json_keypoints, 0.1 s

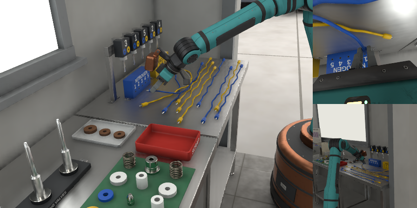R 735 589 849, 63 16 -76, -25 97 1, 13. Camera 93 1573 1349, 49 -76 -44, -85 -52 -6
{"arm": {"points": [659.6, 569.2, 940.9, 738.6, 572.9, 849.2, 730.6, 604.7, 849.4]}}

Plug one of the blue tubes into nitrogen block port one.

{"arm": {"points": [687.8, 576.5, 926.8, 765.8, 578.9, 835.1, 762.6, 598.7, 835.1]}}
